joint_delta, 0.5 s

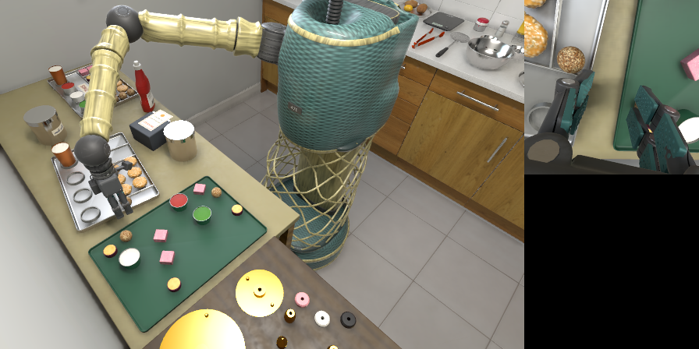R joints 105 41 62 93 104 67 -121, 817 -207 83, 2 9 -100, 22 97 9, 53. Torso joints 609. Base. Camera 978 536 938, -50 -44 -74, -68 73 2

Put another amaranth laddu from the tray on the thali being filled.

R471420515416516496497500 B500500500
